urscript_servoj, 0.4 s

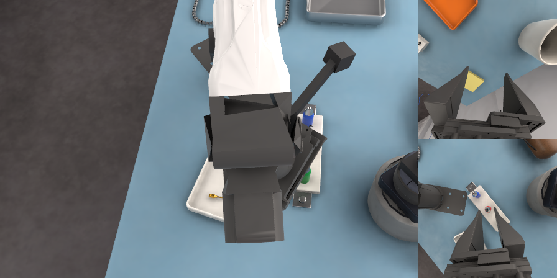R joints 60 6 125 72 71 35, 67 -133 907, -47 -17 -87, -35 94 1, 28. L joints 1 26 75 80 91 1, 397 296 959, -3 2 -100, 0 100 2, 75. Camera 334 140 1470, -24 -50 -83, -85 52 -7
servoj([1.0420, 0.1079, 2.1844, 1.2612, 1.2479, 0.6101]) # right
rq_move(160) # right
servoj([0.0188, 0.4588, 1.3121, 1.4021, 1.5906, 0.0216]) # left
rq_move(0) # left

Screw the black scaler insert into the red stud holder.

servoj([1.3112, 0.2743, 1.9986, 1.3701, 1.4092, 0.2767]) # right
rq_move(194) # right
